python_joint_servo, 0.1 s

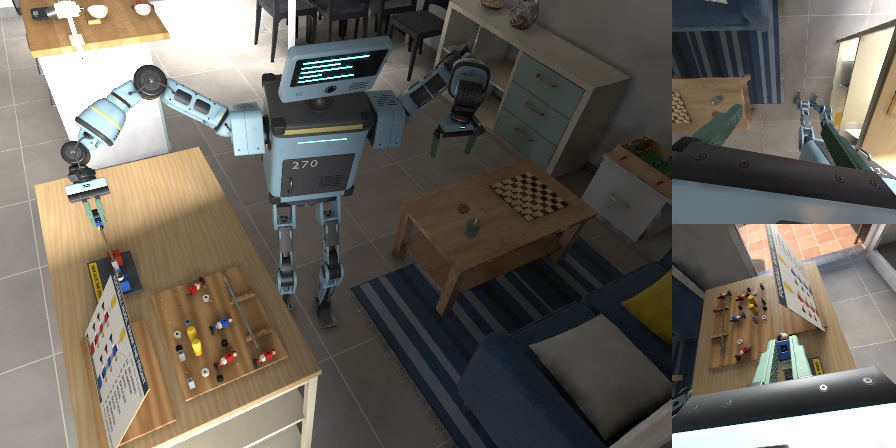R joints 35 129 -69 83 13 53 -96, 282 -719 339, 70 17 -69, 24 -97 0, 17. L joints 14 132 25 105 137 -97 28, 334 367 513, 0 0 -100, 0 -100 0, 110. Torso joints 488. Base. Camera 1423 -359 1403, -67 23 -71, 25 97 8
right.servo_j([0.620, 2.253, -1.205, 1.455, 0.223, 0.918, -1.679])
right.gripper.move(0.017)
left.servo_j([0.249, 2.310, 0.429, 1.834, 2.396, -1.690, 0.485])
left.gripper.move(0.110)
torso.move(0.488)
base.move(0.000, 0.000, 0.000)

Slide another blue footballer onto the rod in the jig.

right.servo_j([0.656, 2.193, -1.254, 1.471, 0.217, 0.859, -1.728])
right.gripper.move(0.000)
left.servo_j([0.252, 2.310, 0.430, 1.834, 2.397, -1.691, 0.486])
